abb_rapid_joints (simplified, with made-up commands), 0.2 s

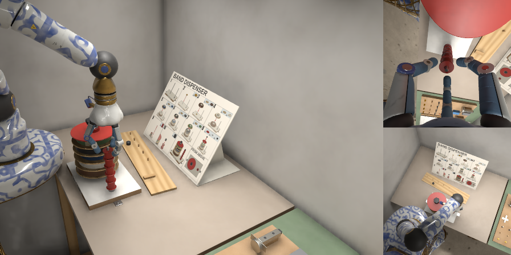R joints 106 23 76 123 -27 56 0, 316 -228 175, -3 1 -100, 97 -26 -3, 43, tips 0 -30 147, 26 15 146, -26 15 146. Torso joints 583. Base. Camera 64 -1043 676, 49 74 -46, 84 -54 4
MoveAbsJ [106.3,22.8,75.7,123.3,-27.3,55.7,0.1], v10, fine, tool0;
g_MoveTo 43.5;
Set_thumb [0.0,-29.8,146.6];
Set_index [25.5,14.7,146.5];
Set_middle [-25.9,15.1,146.4];
Set_torso [582.6];
Set_base [0.0,0.0,0.0];

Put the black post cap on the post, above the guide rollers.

MoveAbsJ [111.5,20.6,81.8,120.6,-23.8,60.4,-2.1], v150, fine, tool0;
g_MoveTo 34.6;
Set_thumb [0.0,-24.6,146.6];
Set_index [21.5,12.7,146.4];
Set_middle [-22.7,13.5,146.4];
